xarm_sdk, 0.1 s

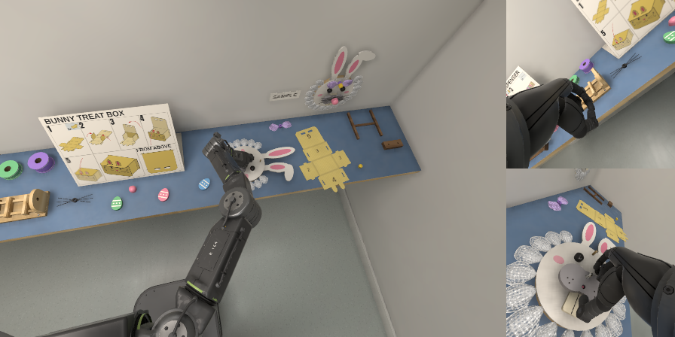R 593 -459 41, 9 -1 -100, -14 -99 -1, 34, tips 12 6 91, 13 69 91, 5 36 62, -9 34 52, -18 33 48. L 395 348 150, 0 0 -100, -100 0 0, 0, tips 14 -34 90, 17 -43 92, 6 -37 57, -8 -35 51, -18 -34 46. Base. Camera 145 -347 1019, 38 -15 -91, -22 -97 7
right.set_servo_cartesian([593.4, -458.8, 40.9, -179.7, -5.1, -7.8])
right.set_gripper_position(356)
right.move_thumb(12.1, 6.4, 91.3)
right.move_index(12.7, 69.2, 91.4)
right.move_middle(5.5, 36.3, 61.6)
right.move_ring(-8.6, 33.6, 52.0)
right.move_little(-17.9, 32.5, 48.4)
left.set_servo_cartesian([394.8, 348.5, 150.4, -179.9, 0.1, -90.2])
left.set_gripper_position(0)
left.move_thumb(14.2, -34.3, 89.8)
left.move_index(17.4, -43.2, 91.5)
left.move_middle(5.8, -37.2, 56.7)
left.move_ring(-8.5, -34.9, 50.6)
left.move_little(-17.8, -34.0, 45.7)
base.move(0.0, 0.0, 0.0)

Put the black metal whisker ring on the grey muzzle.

right.set_servo_cartesian([593.1, -458.7, 76.3, -179.7, -5.0, -7.8])
right.set_gripper_position(332)
right.move_thumb(12.9, 9.3, 91.3)
right.move_index(12.6, 69.4, 91.4)
right.move_middle(5.5, 36.6, 62.2)
right.move_ring(-8.6, 33.6, 54.0)
right.move_little(-17.5, 32.5, 48.7)
left.set_servo_cartesian([394.4, 348.6, 150.6, -179.9, 0.1, -90.2])
left.move_thumb(14.6, -36.0, 89.0)
left.move_index(16.8, -42.2, 90.0)
left.move_middle(5.8, -37.2, 56.3)
left.move_ring(-8.6, -34.7, 49.9)
left.move_little(-17.6, -34.3, 45.2)
base.move(0.0, 0.1, 0.0)
